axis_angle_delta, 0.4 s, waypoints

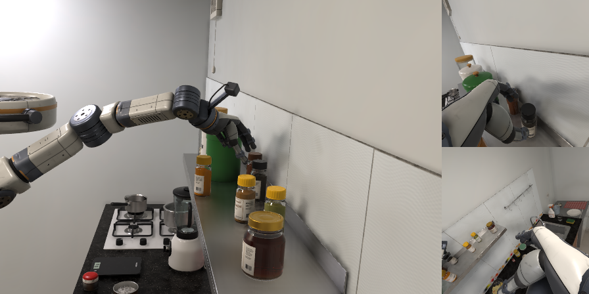R 253 22 273, 25 81 -53, 93 -35 -9, 96, tips 15 -12 123, 21 106 124, 4 106 125, -13 107 122, -28 104 102. L 487 610 126, 42 40 -82, 39 -89 -23, 62, tips 15 -8 124, 24 -85 125, 6 -85 125, -10 -40 66, -22 -39 60. Camera 1060 -275 348, -58 79 -20, 80 60 5

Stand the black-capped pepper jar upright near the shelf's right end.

right position: 0.0 0.0 0.0
left position: 1.8 1.8 -4.0; gripper: 6.3; thumb: 0.0 0.0 0.0; index: 0.0 -0.1 0.0; middle: 0.0 0.0 0.0; ring: -0.1 0.0 0.0; little: 0.0 0.0 0.0
